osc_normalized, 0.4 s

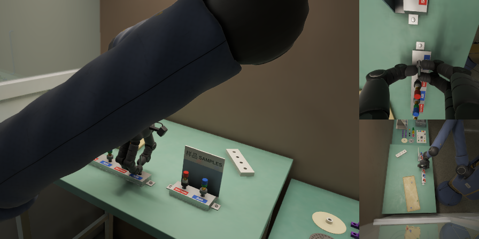R 337 -608 39, 1 0 -100, -69 72 -1, 2, tips 0 -14 159, 15 12 160, -15 8 159. Base. Camera -394 -479 501, 88 -30 -37, -28 -95 9

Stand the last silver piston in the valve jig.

[-0.002, 0.002, -0.028, 0.000, 0.000, 0.000, 1.00, 0.000, 0.000, 0.000, 0.000, 0.000, 0.000, 0.000, 0.000, 0.000, 0.000, 0.000, 0.000]
